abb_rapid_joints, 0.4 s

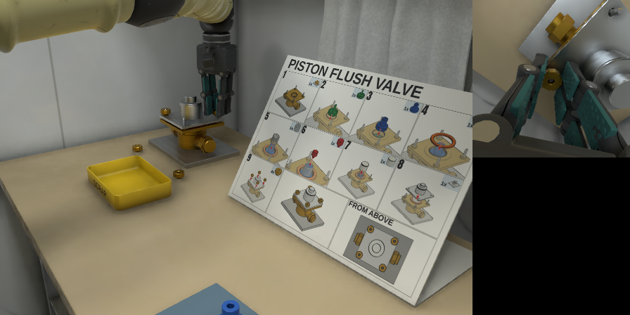R joints 97 -3 72 52 -73 -80 -154, 904 188 113, -1 0 -100, -44 90 0, 21. Torso joints 597. Camera 332 -757 437, 51 77 -38, 83 -55 0
MoveAbsJ [97.0,-2.5,71.9,52.1,-72.7,-80.4,-154.3], vmax, fine, tool0;
g_MoveTo 20.8;
Set_torso [597.3];

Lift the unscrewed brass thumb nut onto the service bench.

MoveAbsJ [96.5,-2.1,73.6,52.3,-74.2,-80.9,-165.8], vmax, fine, tool0;
g_MoveTo 13.5;
